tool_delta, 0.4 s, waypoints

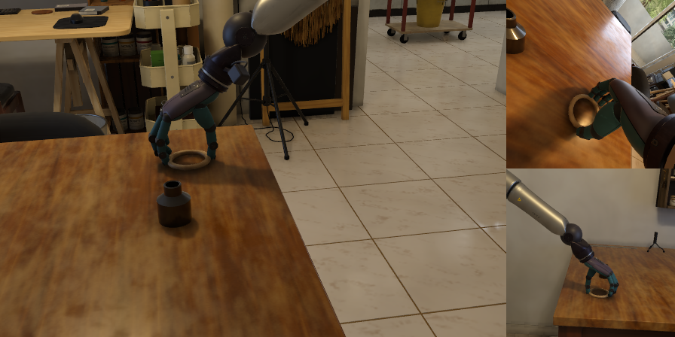R -128 411 941, -1 100 2, -98 -1 -19, 67, tips 16 2 124, 21 84 126, 4 84 126, -12 78 122, -27 80 109. Camera 1227, -1 42 91, 100 2 0

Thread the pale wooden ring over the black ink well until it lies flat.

R501500492500500500486t499505501i500497500m500499500r500500500l500500500
